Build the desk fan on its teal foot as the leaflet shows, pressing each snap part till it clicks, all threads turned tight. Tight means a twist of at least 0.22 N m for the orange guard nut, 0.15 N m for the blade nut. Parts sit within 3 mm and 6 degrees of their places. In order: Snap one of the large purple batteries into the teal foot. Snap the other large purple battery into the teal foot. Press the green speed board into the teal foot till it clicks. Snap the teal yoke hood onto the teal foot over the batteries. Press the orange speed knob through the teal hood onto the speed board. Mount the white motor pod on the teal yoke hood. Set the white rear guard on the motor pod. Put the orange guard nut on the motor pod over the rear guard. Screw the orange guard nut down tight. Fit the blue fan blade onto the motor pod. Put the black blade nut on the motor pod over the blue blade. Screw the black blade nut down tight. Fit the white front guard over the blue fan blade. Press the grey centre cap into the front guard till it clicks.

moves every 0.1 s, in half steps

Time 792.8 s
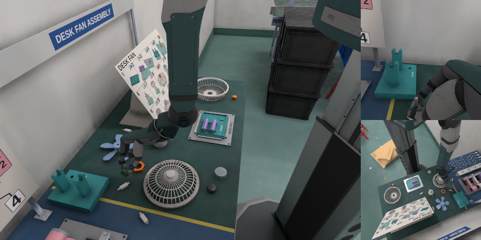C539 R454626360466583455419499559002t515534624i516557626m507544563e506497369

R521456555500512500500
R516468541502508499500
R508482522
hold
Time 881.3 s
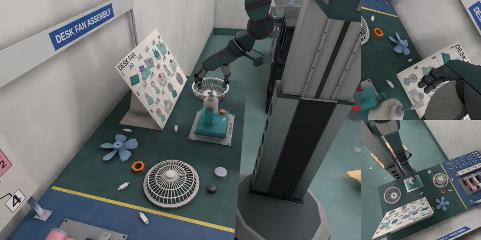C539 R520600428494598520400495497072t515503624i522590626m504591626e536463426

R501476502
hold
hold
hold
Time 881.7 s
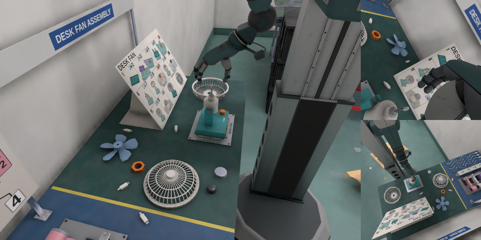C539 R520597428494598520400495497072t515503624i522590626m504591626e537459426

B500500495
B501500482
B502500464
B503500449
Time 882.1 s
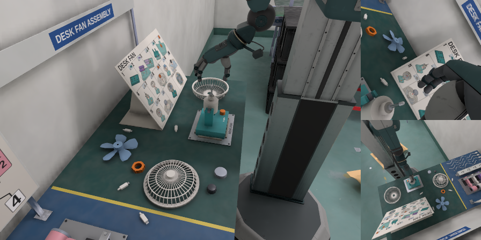C539 R520597433495598520400495502072t515503624i522590626m504591626e537459429

B504500441
B504500438
R500500500 B503500442
B502500452
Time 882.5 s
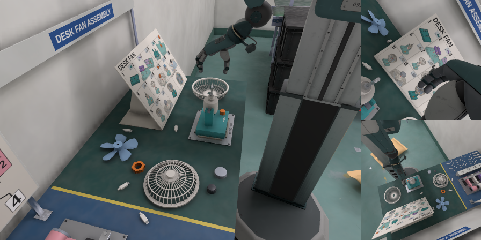C539 R523597448499598521402495520072t515503624i522590626m504591626e539459442

B502500468
B501500486
R500500497
hold
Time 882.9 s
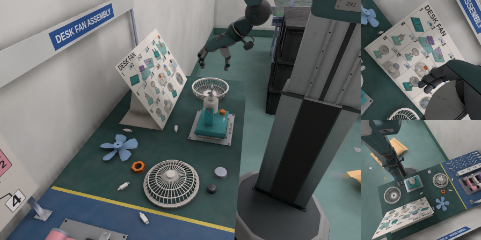C539 R524597453500598520403495526072t515503624i522590626m504591626e540459446

hold
hold
R500520523497510500500t500488500i499512500m500512500 B500500500
R502540550493520501500t500480496i500521495m500521497
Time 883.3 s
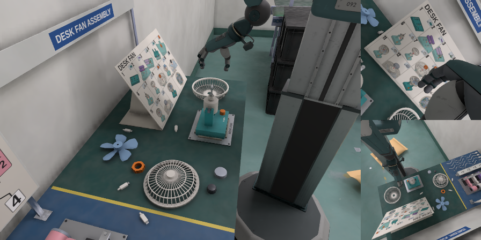C539 R524599455501598520404495528079t515500625i521595626m504594626e540461447

R504556569491528502500t500482495
R504566582490532503500t500490496
R507570585488534502500i500505497
R507568585490532503500
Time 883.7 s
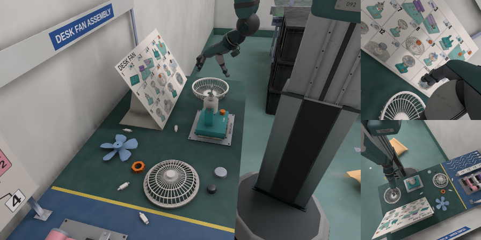C539 R525613471503599511413497550096t515482620i521607624m504611623e543473459

R507566585490530503500
R507564582491528502500
R506552567493524503500t500500499
R506538549495518504500
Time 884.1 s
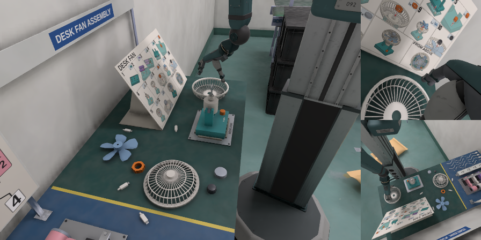C539 R525626487503600503426500567096t515482620i521607624m504611623e548485469

R506520526
hold
hold
R501498502
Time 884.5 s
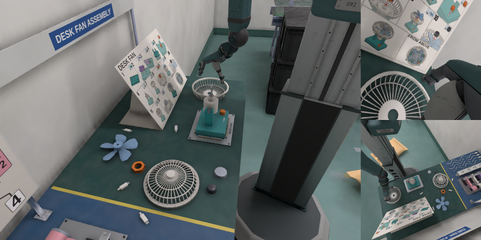C539 R526629490502600502428500570096t515482620i521607624m504611623e549488471

hold
hold
R500524500
R500546503500502500500
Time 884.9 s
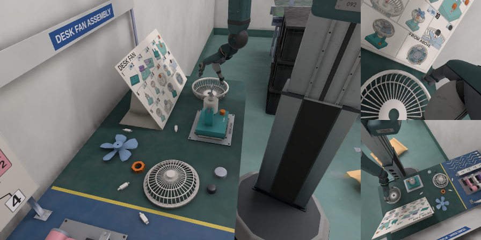C539 R526630490502600503428500570096t515482620i521607624m504611623e549490471

R501556502
R501556502
R500550500500500500500
R500540500
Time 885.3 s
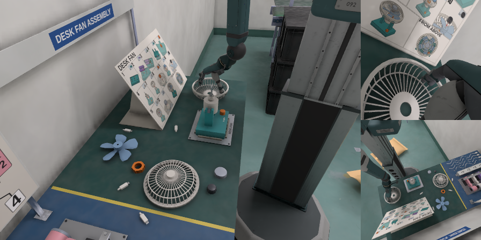C539 R526643491502600502429500570096t515482620i521607624m504611623e549501471

R500522500
hold
hold
Rt500496498i500511494m500505496
Rt500489494i500521485m500514489
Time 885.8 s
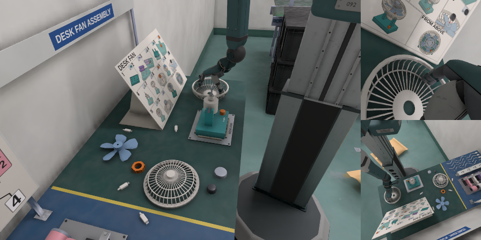C539 R526645491502600502429500570096t515480619i521612621m504614620e549504471

Rt502484489i500519486
Rt500488491i500512490m500512491
Rt499489490i500506494m500513492
Rt499486488i500507494m499514492
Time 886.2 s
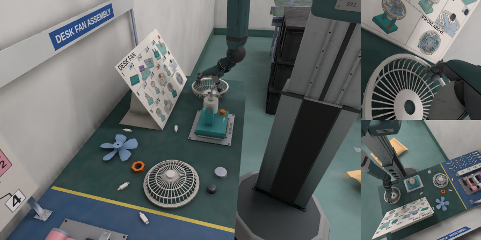C539 R526645491502600502429500570096t514477616i521623612m505621613e549504471

Rt500483485i500508493m499514491
Rt501481484i501509494m499515492
Rt501479482i501510493m499516491
Rt501477481i501511493m498517492
R499498498t502475479i501512492m498518491
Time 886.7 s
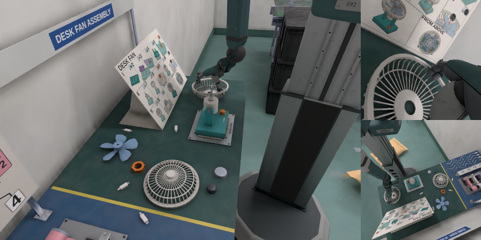C539 R526645491502600502429500570096t513477614i521623611m505622611e549504471

R500486500t503474477i501513491m498520490
R500472500t503472475i502514490m498521489
R500460500t504470473i502515490m498522489
R502460499t504468471i502515489m498523488
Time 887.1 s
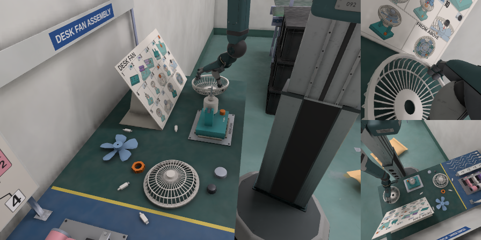C539 R526639491502600502429500570096t514478615i521624611m505623611e549499471

R500474500t504466468i502516489m497524487
Rt505466467i502516488m497525486
Rt505466466i502517487m497526485
Ri502518486m497527484
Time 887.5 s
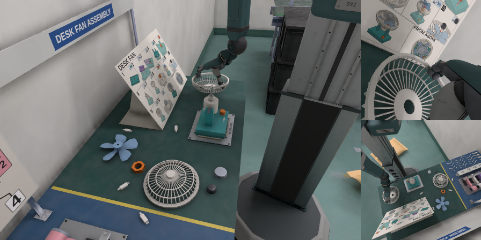C539 R526637491502600502429500570096t514478616i521624611m505623612e549496471

R500494497t506465466i503519485m497528483
R498472491500498500500m496529482
R495444484500496500500t507465466i503520484m496529481
R494422477503494500500t507464465i503520483m496529480
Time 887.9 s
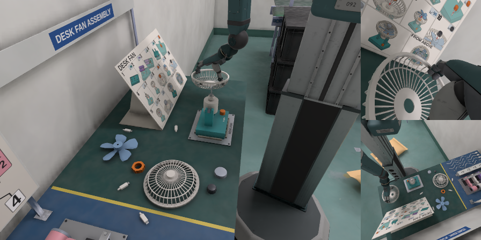C539 R525628488502600502427500569096t515479617i521625611m505624612e548490470

R492408471503492500500t507464464i503520483m496529479
R492402468502492499500i503520483m496530479
R491402466500492500500i504521482m495530478
R489404460502490499500i504521481m495531477
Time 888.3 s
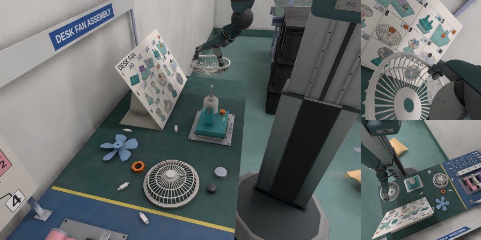C539 R524607481501600504423498564096t516479617i521626610m505624612e548469464

R489410452502486499500t506463463
R488424435502482499500i504522480m495531476
R486440419503478500500t506463462
R483464406503474500500t507462462i504522480m494531476
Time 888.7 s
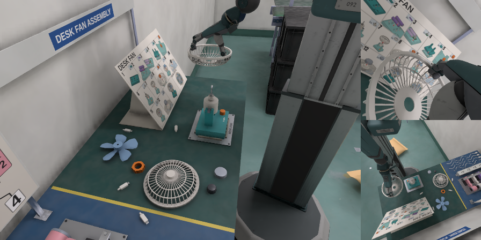C539 R522592467500600507414497552096t516481618i521627609m505626611e549453453

R485486396503470500500t507462461m494531475
R487498395503468500500i504521480
R490504392504468502500i505521479
R496510393503468503500t508461461
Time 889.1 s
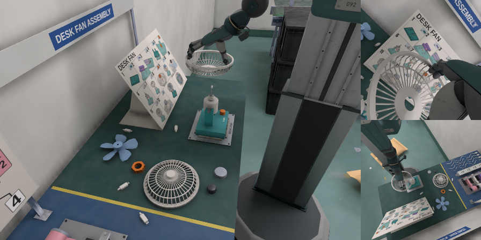C539 R520591448498599510406495533096t516482618i521628609m505626610e542452440

R499514398501470502500i505521480
R500512418501474502500i505521480m493530476
R502510439501480502500t508461460
R501506466
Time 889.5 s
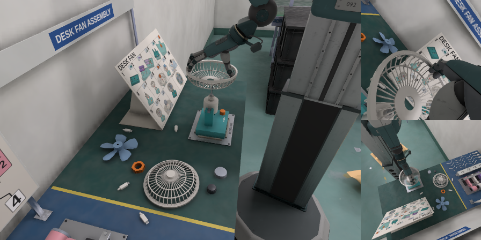C539 R521594430495599511401494513096t516482618i521628608m505627610e535456429

Rt508460460
R499500496t510460460
Rm492529476
Rt509460460i506521481
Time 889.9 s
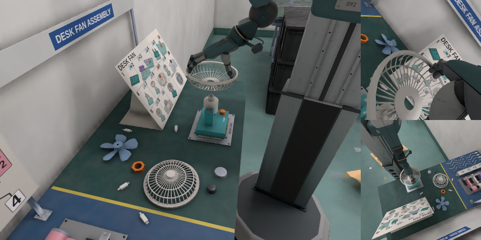C539 R521594429495599511401494513096t517482618i521628608m505627610e534457428

hold
Rt508460460
Rt508460460i506520480
hold
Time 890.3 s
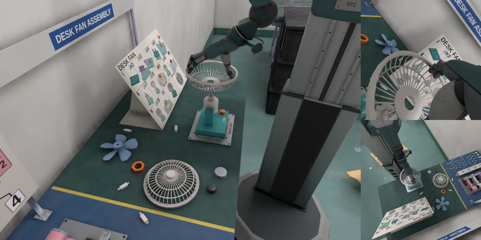C539 R520594429495599511401494513096t518482618i520628609m505627610e534457428

R503502500502498496500
R507504502504494492500t508460460i507520480m491529476
R505508503504494492500
R503512503502496496500t508460460
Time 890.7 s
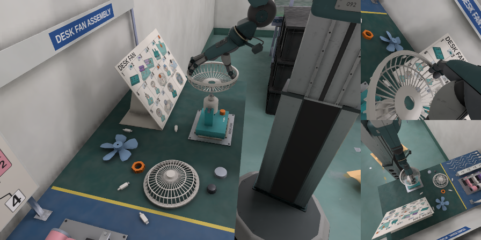C539 R521595429499599513401498510096t518482618i521628608m505627610e535456428

R500516500
R500516500
R502520499t508460460
R502526499m490529476
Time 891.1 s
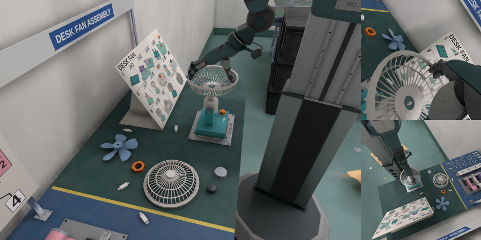C539 R522599429499599513400498509096t518482618i521628608m505627610e533460428

R500532500
R500534500i508520481
R500534500
R500532500
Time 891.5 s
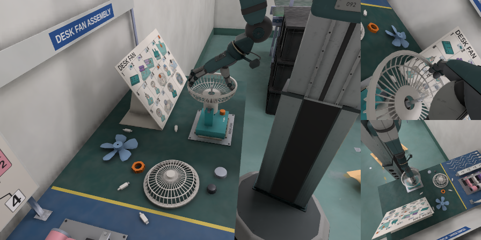C539 R522607429499599513400498509096t518482618i521629608m505627610e529468429

R500526500
R500518500m489529476
R500514500
R502512499t508460460
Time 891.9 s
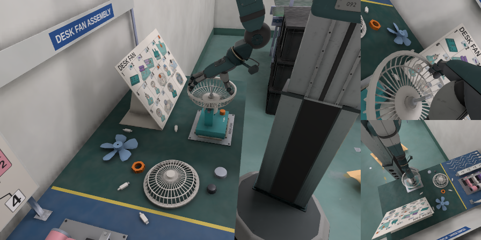C539 R522611429499599513400498509096t518483618i521629608m505627610e528473430

R500510500
R500510500i509519481
R500508500
hold
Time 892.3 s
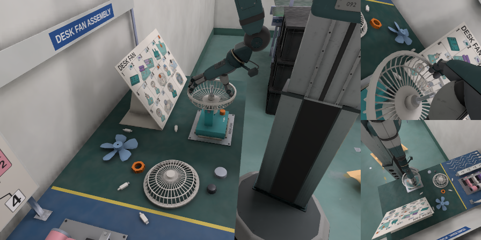C539 R522613429499599513400498509096t518482618i521628608m504627610e527476430

R500500500
R500496500t508460460m489529476
hold
hold
R500498500i509519482
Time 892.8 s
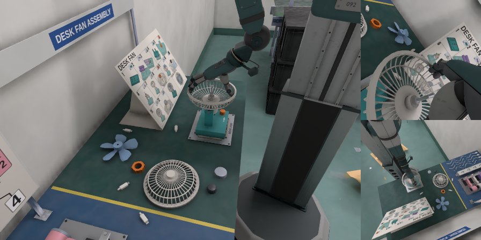C539 R522612429499599513400498509096t518482618i521628608m504627610e527475430

hold
hold
hold
Rt501480490i502496505m497500505
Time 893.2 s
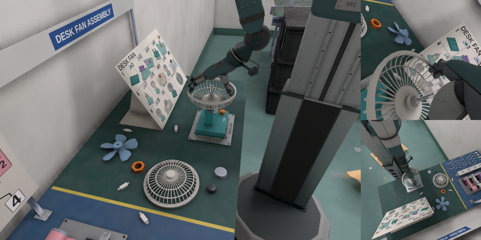C539 R522612429499599513400498509096t518482618i521628608m504627610e527475430

Rt498494498i501491508m499493508
Rt496497499i500489509m500490509
Rt497504502i499486509m501486508
Rt498503501i499487508m501486507
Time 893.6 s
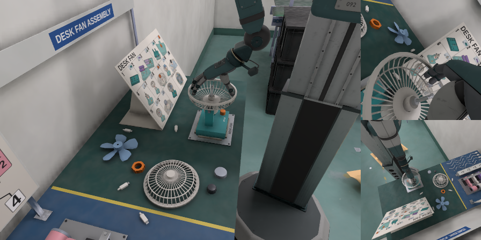C539 R522612429499599513400498509096t516481620i522614620m504613622e527475430

Rt499503501i499489506m500494503
Rt500505502i500494503m500495502
Rt500506503i500496502
Rt500503501i500496502m500496502
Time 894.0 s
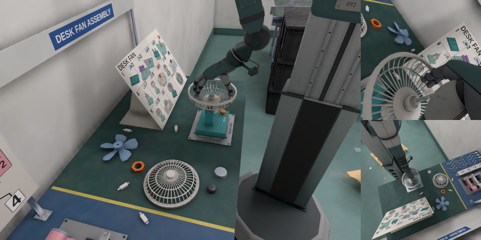C539 R522612429499599513400498509096t515487622i521606624m504606625e527475430

Rt500516502i499484504m500491501
Rt500501501i500499500m500500501
Rt500507502i500497501m500498500
Rt500494500i500508498m500504500
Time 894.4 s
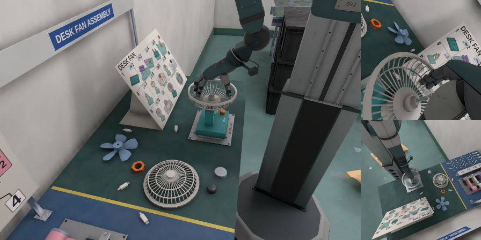C539 R522612429499599513400498509092t515494624i521600626m504602626e527475430

hold
hold
Ri500502499m500501499
hold
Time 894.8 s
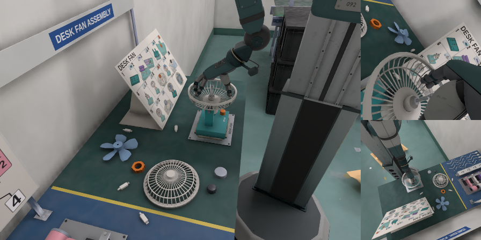C539 R522612429499599513400498509096t515489623i521603625m504605625e527475430

hold
R493476498500498500500
R487450497
R493432498
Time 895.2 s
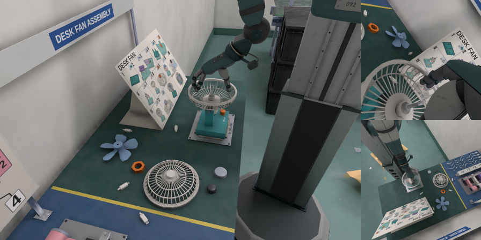C539 R520605429499599513400498508096t515489623i521601626m504605625e529469429

R499430498
R500454500
hold
hold
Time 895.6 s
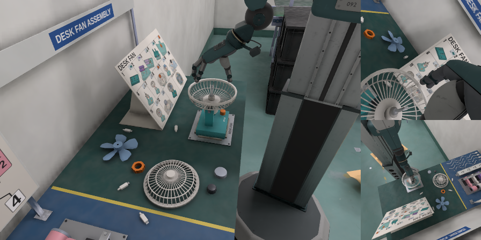C539 R520597429499599513400498508096t515489623i521601626m504605625e533458428

hold
R491478489501496502500t500510501i500498499m500493500
R481460474502490506500t500516501i500491499m500487500
R464468449503482513500t500515501i500490500m500487501
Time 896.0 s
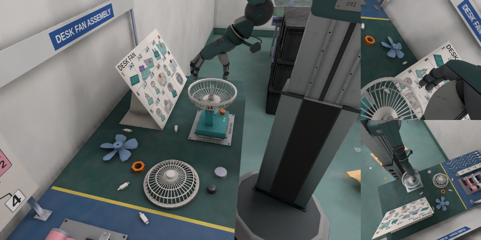C539 R517592425495599514400495503079t515501624i521594625m504596625e535454425

R448486426504476520500t500511500i501489500m500487500
R438496417503474523500i501495500m500495500
R436502415502474524500i500496500m500495500
R436506415499476521500t500503500i500499500m500499500
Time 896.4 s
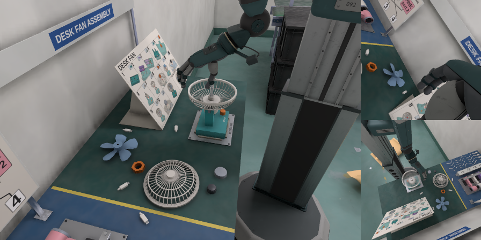C539 R503591408476596513404479484063t515509624i521587625m504587625e531457411

R435512416499478518500t500511500i500494500m500496500
R433526423500480513500t500504500i500498500m500499500
R429540431499484506500t500497500m500499500
R428554443499488498500t500494500
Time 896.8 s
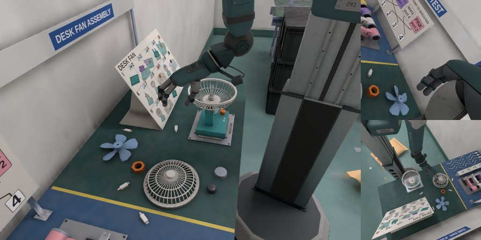C539 R488598393469595509408472472058t515512624i521584626m504585625e528466400

R429564454500492490500
R430572461500494484500
R432574467502496483500
R432576470503496482500
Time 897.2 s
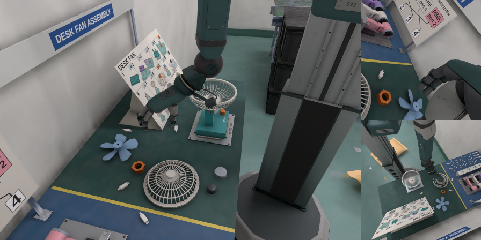C539 R474614385479597509407483467060t515509624i521584626m504585625e525478395

R433576472503496482500
R435574470503496482500
R439570472503498482500
R450558479501498486500
